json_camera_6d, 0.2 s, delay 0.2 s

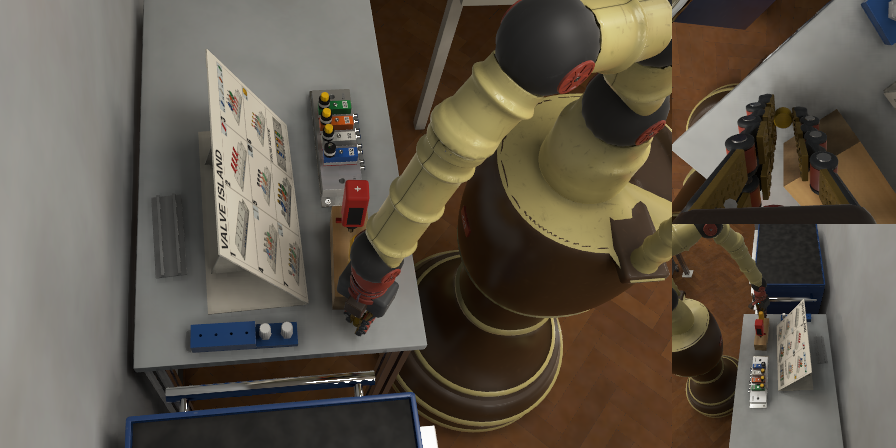R 41 176 1303, -8 46 88, -85 -50 19, 15. Base. Camera 1280, 7 -46 -89
{"arm": {"position": [0.041, 0.176, 1.303], "rotation": [-0.527, 0.733, -0.430, -0.846, -0.499, 0.188], "gripper": 0.015}, "base": [0.000, 0.000, 0.000]}

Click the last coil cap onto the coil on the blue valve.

{"arm": {"position": [0.007, 0.112, 1.254], "rotation": [-0.463, 0.769, -0.441, -0.884, -0.441, 0.158], "gripper": 0.007}, "base": [0.000, 0.000, 0.000]}
